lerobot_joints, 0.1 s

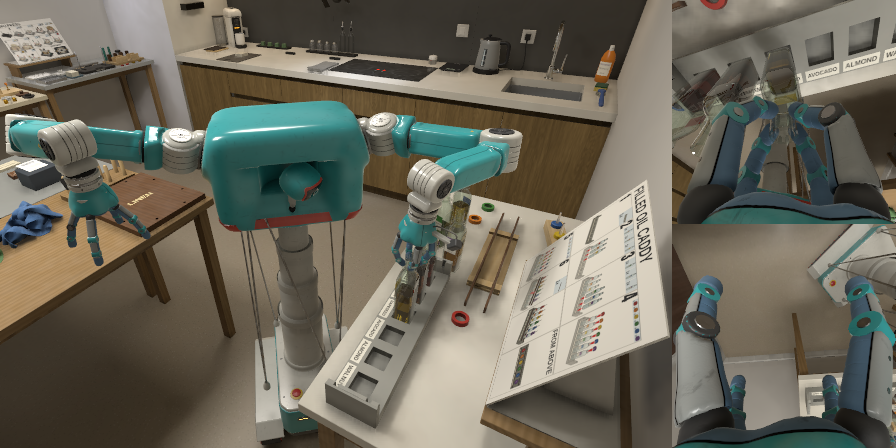R joints 77 100 -52 121 115 -100 -46, 332 -392 1140, 0 0 -100, 0 100 0, 126, tips 0 -73 123, 72 0 123, 0 72 123, -72 0 123. L joints 77 67 -61 112 -78 92 51, 413 246 1042, -6 -8 -99, 98 -18 -5, 18, tips 0 15 123, 16 0 122, 0 -16 124, -15 0 124. Torso joints 468. Base. Camera 1072 -31 1627, -81 13 -57, 17 99 -2
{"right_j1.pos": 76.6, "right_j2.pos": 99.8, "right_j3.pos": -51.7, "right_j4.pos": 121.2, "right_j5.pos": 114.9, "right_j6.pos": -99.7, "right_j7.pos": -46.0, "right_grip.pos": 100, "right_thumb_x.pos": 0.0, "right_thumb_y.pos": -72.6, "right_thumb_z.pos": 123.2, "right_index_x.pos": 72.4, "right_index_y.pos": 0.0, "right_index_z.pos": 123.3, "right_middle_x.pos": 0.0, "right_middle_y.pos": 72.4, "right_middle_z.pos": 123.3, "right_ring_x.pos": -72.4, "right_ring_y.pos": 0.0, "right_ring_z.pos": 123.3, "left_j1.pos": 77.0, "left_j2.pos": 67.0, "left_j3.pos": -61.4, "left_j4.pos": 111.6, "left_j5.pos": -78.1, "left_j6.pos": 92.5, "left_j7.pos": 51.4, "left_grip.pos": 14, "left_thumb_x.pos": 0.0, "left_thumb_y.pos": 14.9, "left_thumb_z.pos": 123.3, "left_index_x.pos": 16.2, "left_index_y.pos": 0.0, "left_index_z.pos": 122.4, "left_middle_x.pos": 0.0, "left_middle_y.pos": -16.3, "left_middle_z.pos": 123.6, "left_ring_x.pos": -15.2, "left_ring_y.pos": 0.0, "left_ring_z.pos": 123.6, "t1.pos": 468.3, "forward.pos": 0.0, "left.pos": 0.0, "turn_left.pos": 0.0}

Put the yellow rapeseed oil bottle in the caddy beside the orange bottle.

{"right_j1.pos": 76.6, "right_j2.pos": 99.8, "right_j3.pos": -51.7, "right_j4.pos": 121.2, "right_j5.pos": 114.9, "right_j6.pos": -99.7, "right_j7.pos": -46.0, "right_grip.pos": 100, "right_thumb_x.pos": 0.0, "right_thumb_y.pos": -72.5, "right_thumb_z.pos": 123.2, "right_index_x.pos": 72.3, "right_index_y.pos": 0.0, "right_index_z.pos": 123.3, "right_middle_x.pos": 0.0, "right_middle_y.pos": 72.3, "right_middle_z.pos": 123.3, "right_ring_x.pos": -72.3, "right_ring_y.pos": 0.0, "right_ring_z.pos": 123.3, "left_j1.pos": 77.0, "left_j2.pos": 67.0, "left_j3.pos": -61.4, "left_j4.pos": 111.6, "left_j5.pos": -78.1, "left_j6.pos": 92.4, "left_j7.pos": 51.4, "left_grip.pos": 3, "left_thumb_x.pos": 0.0, "left_thumb_y.pos": 13.9, "left_thumb_z.pos": 123.3, "left_index_x.pos": 15.2, "left_index_y.pos": 0.0, "left_index_z.pos": 122.4, "left_middle_x.pos": 0.0, "left_middle_y.pos": -15.3, "left_middle_z.pos": 123.6, "left_ring_x.pos": -14.2, "left_ring_y.pos": 0.0, "left_ring_z.pos": 123.5, "t1.pos": 468.3, "forward.pos": 0.0, "left.pos": 0.0, "turn_left.pos": 0.0}
